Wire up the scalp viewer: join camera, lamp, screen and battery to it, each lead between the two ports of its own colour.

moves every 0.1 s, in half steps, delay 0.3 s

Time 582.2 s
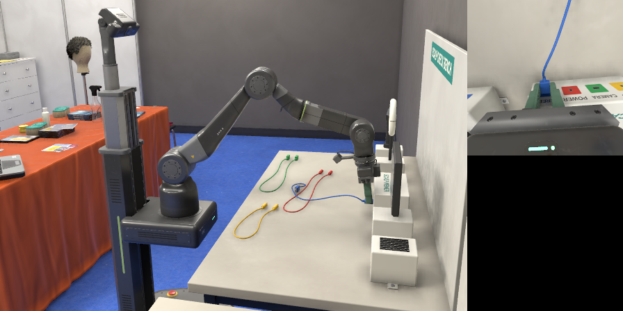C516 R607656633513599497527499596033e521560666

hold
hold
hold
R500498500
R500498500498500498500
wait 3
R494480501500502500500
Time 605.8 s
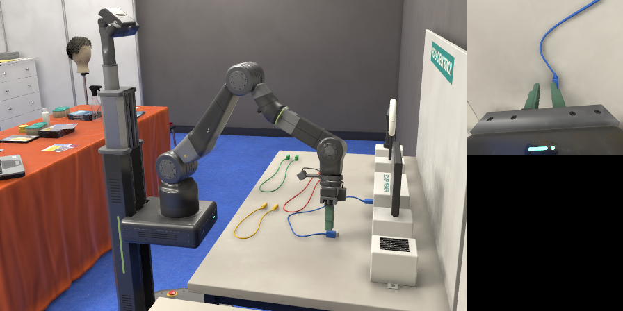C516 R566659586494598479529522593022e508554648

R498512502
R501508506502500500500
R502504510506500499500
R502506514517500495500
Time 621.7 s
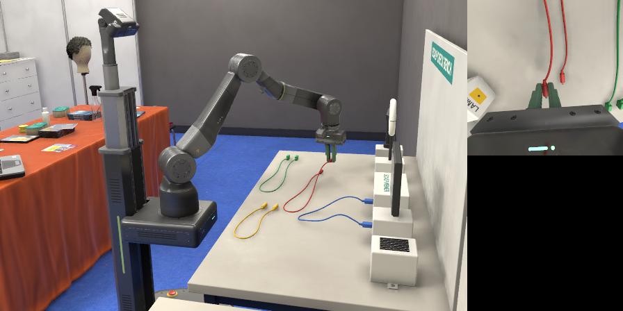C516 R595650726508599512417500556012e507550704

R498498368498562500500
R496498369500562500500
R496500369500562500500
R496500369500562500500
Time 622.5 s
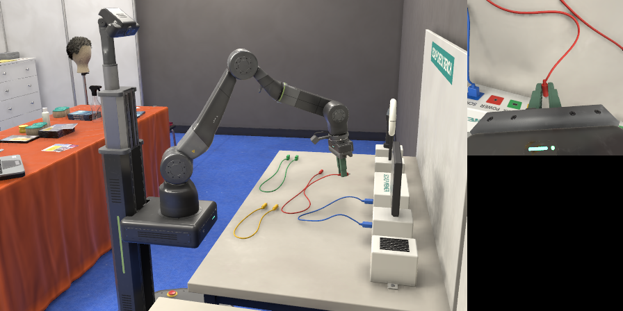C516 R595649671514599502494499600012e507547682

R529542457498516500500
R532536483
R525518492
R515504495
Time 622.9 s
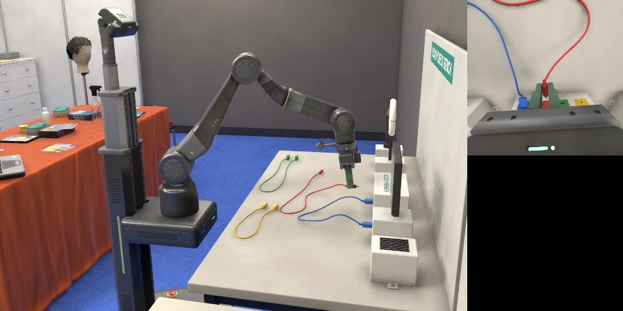C516 R598653650513599497526499597012e513552675

R508500499
R504498499
hold
hold
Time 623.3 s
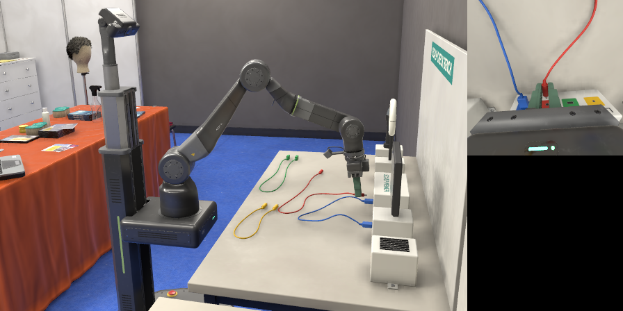C516 R603657648513599496527500596012e517555674

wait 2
R498498502
hold
R498500502
hold
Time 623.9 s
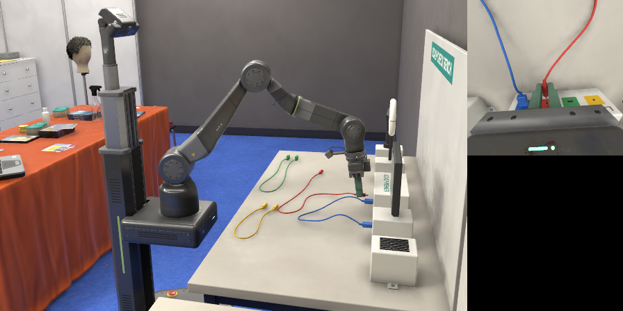C516 R604657648513599496527500596012e517556674

hold
hold
hold
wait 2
R503498495502502500500
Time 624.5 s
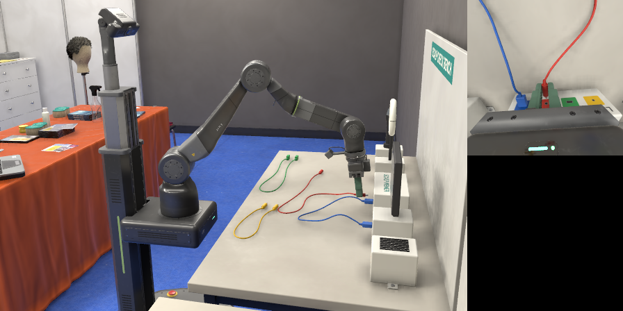C516 R604657648513599496527500596012e517556674

R509498492
R511498492
R510498496
R510496496
R512496496
R511498494
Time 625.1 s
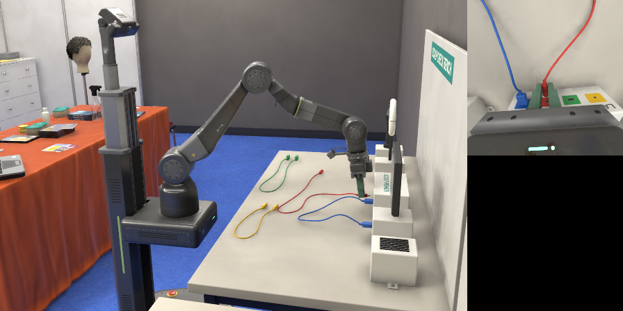C516 R606657647513599497528499596012e519557674

R512500496
R513498496500500498500
R517498493
R517498493
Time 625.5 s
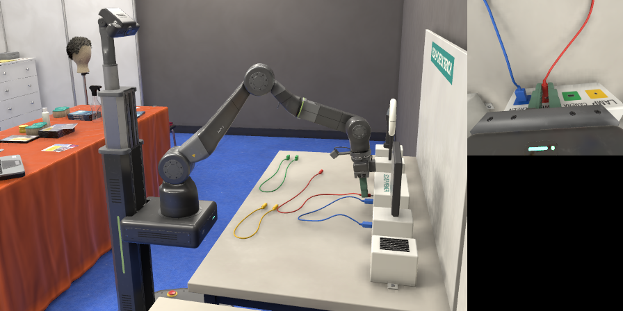C516 R608657646513599497527499596012e521559673

R517498493
R515498493
R513498494
R509498494
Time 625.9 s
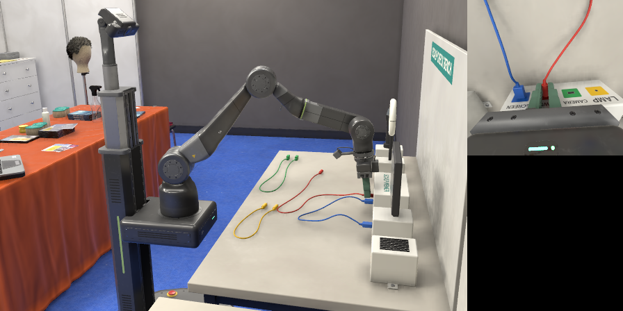C516 R610657646512599497527499596012e523561673

R503498495
R500498498
R496498499
hold
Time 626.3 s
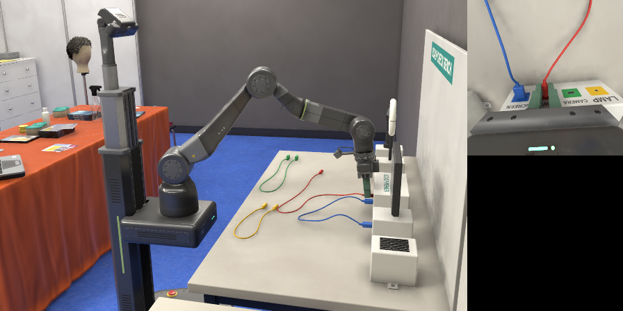C516 R610657646512599497527499596012e522561673

hold
R496498499498502500518
hold
hold
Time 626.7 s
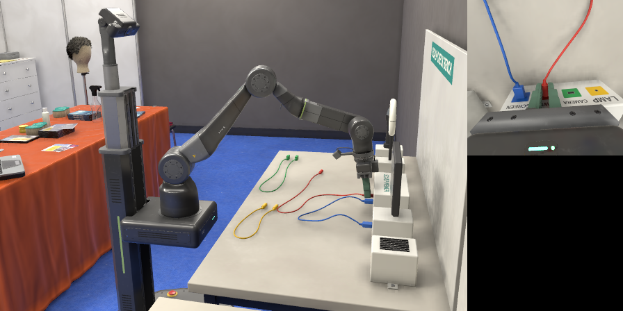C516 R610657646514599497527499596012e522560673

hold
hold
hold
hold
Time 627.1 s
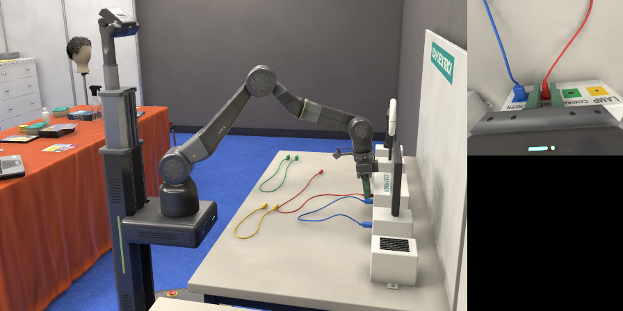C516 R610657646513599496528500596030e521560673

hold
R494476501
R491458508502496500500
R483456543500482498500
R477472581500466498500
R472488612500454498500
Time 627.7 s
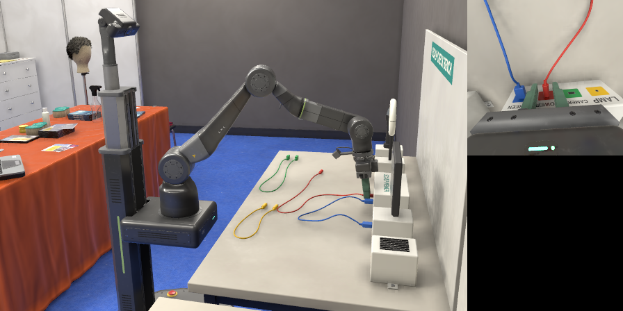C516 R609653646514599497527499596030e519558674

R470502623500448498500
R469506631500446498500
R469506631500446498500
R469506629502446498500
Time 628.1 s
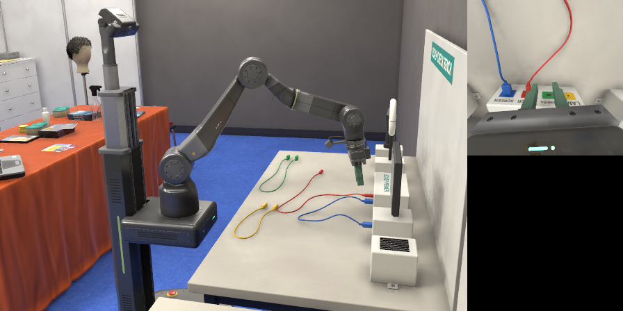C516 R604650664515599500501500600030e512551683

R469508627502446498500
R469506629502446498500
R467506629502446500500
R467506629502446500500
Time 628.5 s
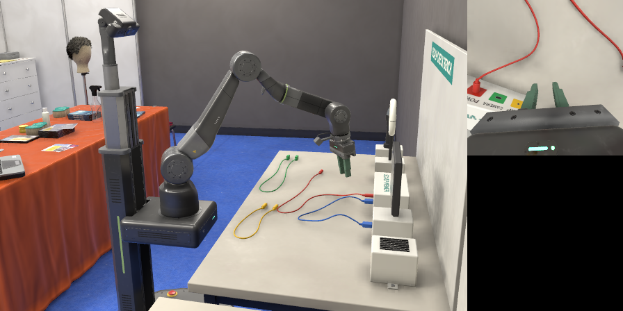C516 R597652696516599507457500590030e507548693

R468506625502446500500
R472506612502452498500
R475504593504460497500
R482502564502472500500
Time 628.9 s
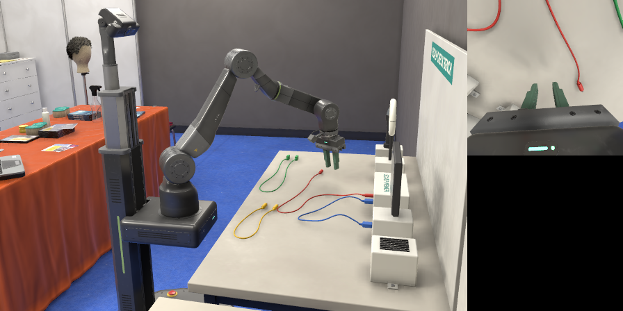C516 R591653720512598512428500570030e504548704

R488500538502482500500
R493500519502490500500
R494498511
R497498505500498500500
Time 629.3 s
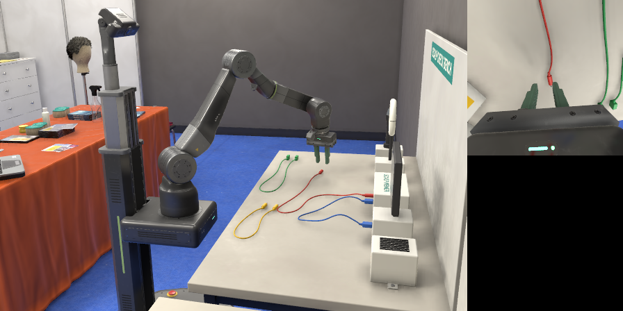C516 R587654738509598516413500549030e503549710

hold
hold
hold
hold
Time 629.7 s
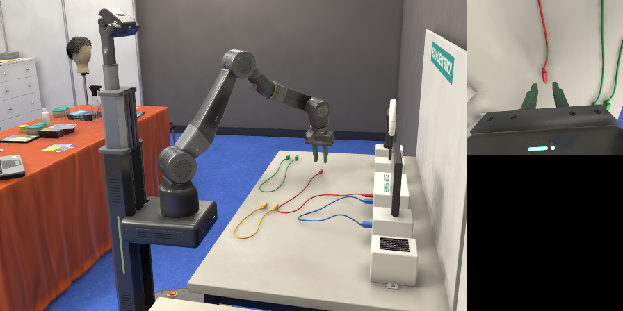C516 R586654740509598517411500545030e503549710

hold
R497498496
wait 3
R498514498500498500500
R497530496500496500500
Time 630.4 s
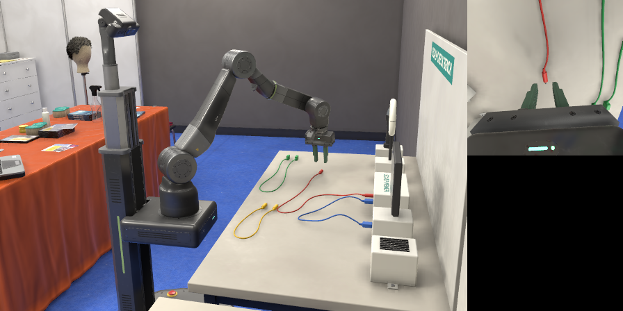C516 R586654740509598517411500545030e503549710

R499544496500496500500
R500544498
R498534498500498500500
R498522498
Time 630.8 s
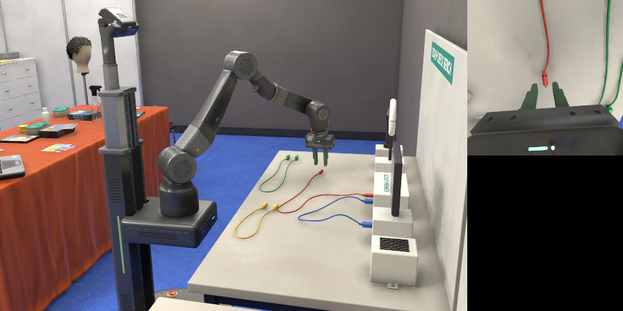C516 R586660740508598517410500544030e506551711

R498512498
R498506498
R498502500
hold
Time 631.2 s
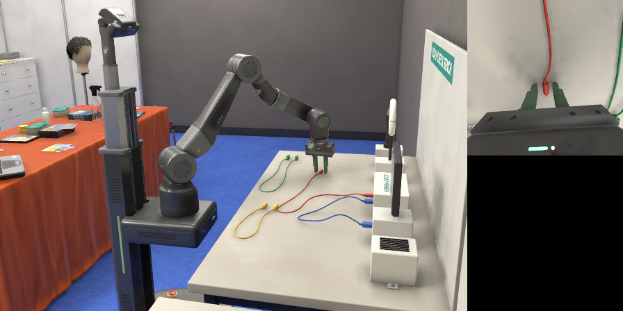C516 R586666739508598517410500543030e508553712

R498498498500500500470
hold
hold
hold
hold
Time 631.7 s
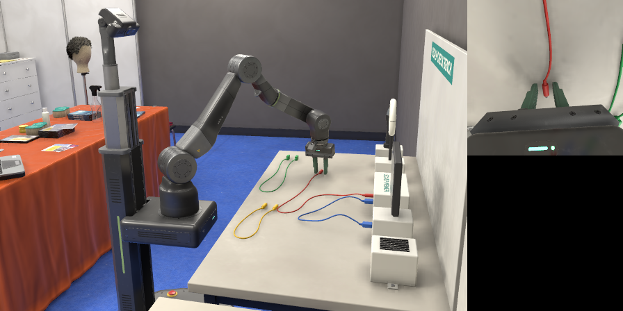C516 R586667739508598517410500543030e508554712

hold
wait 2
R498478500
R498454498
R498428486502502498500
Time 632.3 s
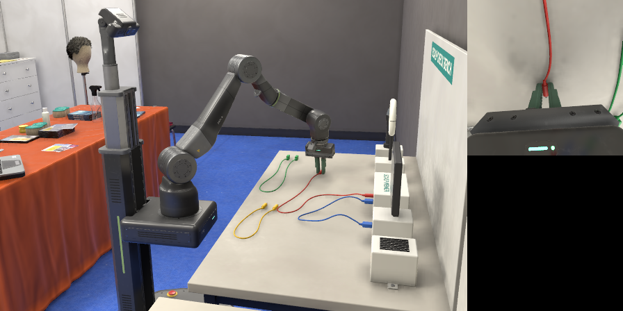C516 R586667739508598517410500543011e508554712

R495418468500506500500
R491432435500514500500
R488458403500520500500
R486480379500524500500
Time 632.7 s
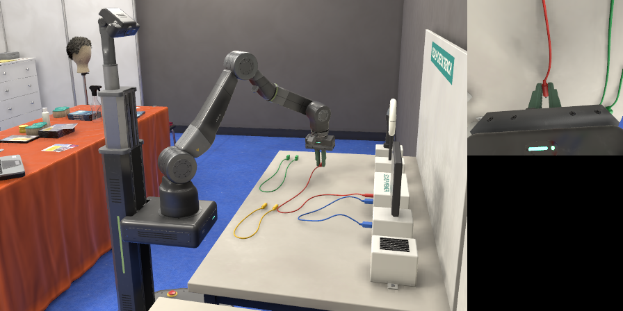C516 R585654736509598517410500545011e503548708

R485492373500526500500
R482498371500526500500
R482500371498526500500
R482500371498528500500
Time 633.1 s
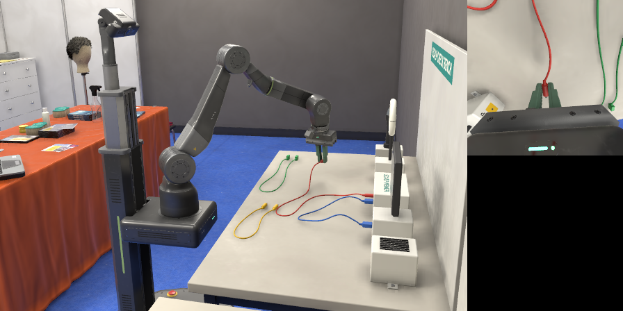C516 R583648710512598516421500561011e497542697

R484498371498528500500
R484498371500526500500
R482500371500526500500
R482498371498526500500
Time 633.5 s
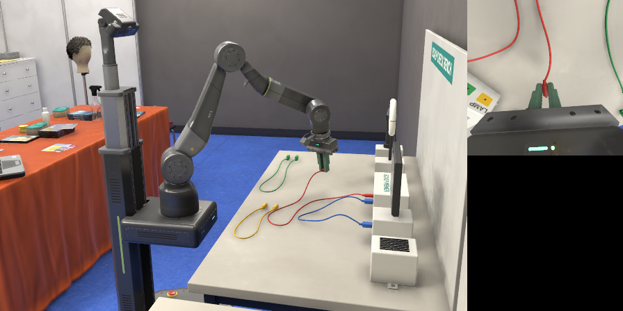C516 R580648685514598513433500574011e495540687

R482498371498526500500
R484500371500526500500
R484500371500528500500
R482498371498528500500
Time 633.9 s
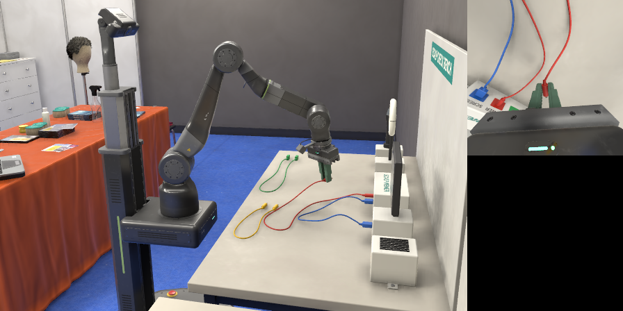C516 R577648658516598510448500586011e494539676

R483498373498526500500
R483498373498526500500
R484500371498526500500
R482500371500526500500
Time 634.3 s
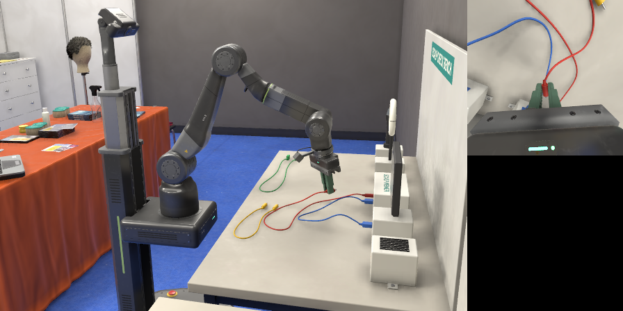C516 R574648630518598507466499594011e496541665

R483500373500526500500
R483498373498528498500
R483498373498528498500
R483498373498526500500
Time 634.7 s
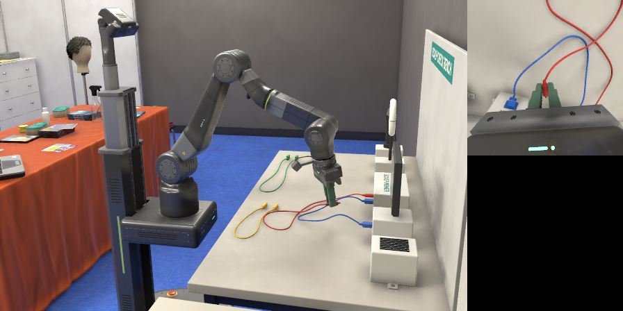C516 R571649602519598504485499599011e498546652

R485500373500526500500
R485500373500526500500
R483500373498526500500
R485502377498526500500
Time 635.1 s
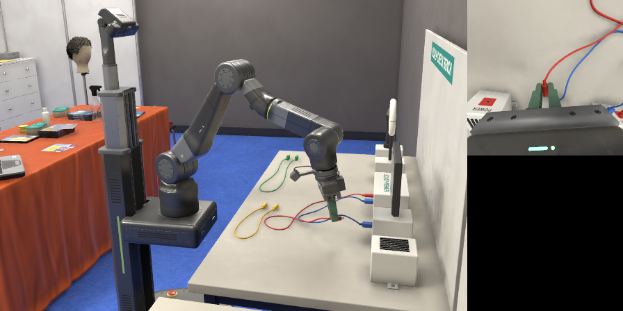C516 R568649571519598499508499600011e501554638

R493510386498524500500
R509528419498516498500
R525542457500508498500
R532532484
